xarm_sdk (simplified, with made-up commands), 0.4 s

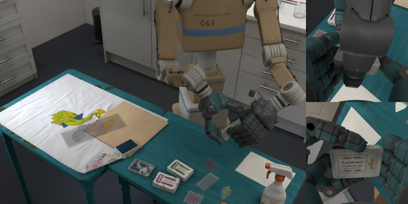R 650 -78 194, 37 54 -75, -6 -79 -60, 90, tips 0 -59 179, 43 57 183, 14 57 183, -14 57 183, -43 57 183. L 653 -55 182, -3 -76 -65, -98 15 -13, 58, tips 0 42 180, 43 -41 183, 14 -42 183, -14 -41 183, -43 -41 183. Camera 1686 -539 1147, -79 11 -60, 14 99 -1
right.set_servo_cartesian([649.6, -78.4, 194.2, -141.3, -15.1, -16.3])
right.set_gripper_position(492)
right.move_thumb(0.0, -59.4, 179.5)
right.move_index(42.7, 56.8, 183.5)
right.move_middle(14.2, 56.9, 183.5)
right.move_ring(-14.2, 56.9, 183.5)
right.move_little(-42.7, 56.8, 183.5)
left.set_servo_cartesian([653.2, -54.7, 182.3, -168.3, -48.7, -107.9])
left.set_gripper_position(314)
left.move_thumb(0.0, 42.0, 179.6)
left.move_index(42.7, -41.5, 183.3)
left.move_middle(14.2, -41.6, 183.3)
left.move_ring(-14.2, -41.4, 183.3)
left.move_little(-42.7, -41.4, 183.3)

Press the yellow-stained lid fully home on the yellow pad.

right.set_servo_cartesian([651.3, -74.9, 188.3, -141.3, -14.9, -16.2])
right.set_gripper_position(410)
right.move_thumb(0.0, -33.8, 177.8)
right.move_index(42.7, 46.3, 183.6)
right.move_middle(14.2, 45.8, 183.1)
right.move_ring(-14.2, 45.8, 183.1)
right.move_little(-42.7, 46.3, 183.6)
left.set_servo_cartesian([658.8, -48.9, 174.1, -167.5, -49.4, -109.3])
left.set_gripper_position(234)
left.move_thumb(0.0, 20.4, 174.2)
left.move_index(42.7, -30.1, 181.3)
left.move_middle(14.2, -30.1, 181.3)
left.move_ring(-14.2, -30.1, 181.3)
left.move_little(-42.7, -30.1, 181.3)
